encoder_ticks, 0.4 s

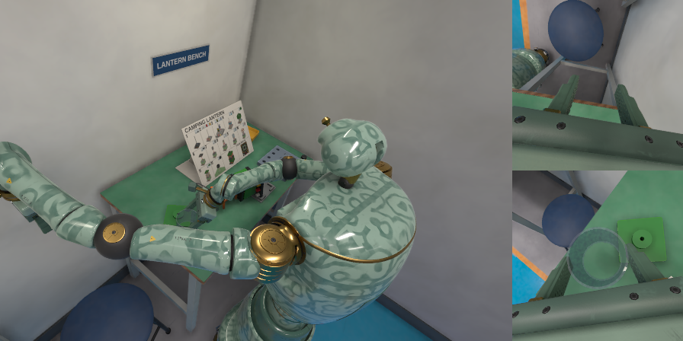R joints 69 -11 -83 84 65 -80 53, 409 237 119, 27 50 -82, 89 -46 2, 78. L joints 96 55 -66 35 116 -128 -52, 521 613 256, 0 -1 -100, 97 25 0, 54. Torso joints 326. Base. Camera -72 533 923, 47 -57 -67, -63 -75 20
2829,1927,1098,3008,2790,1137,2652,78,3139,2672,1303,2446,3372,588,1460,54,326,0,0,2048

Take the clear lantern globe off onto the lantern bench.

2772,1922,1035,3097,2746,1120,2693,56,3139,2671,1302,2446,3371,589,1459,54,326,0,0,2048
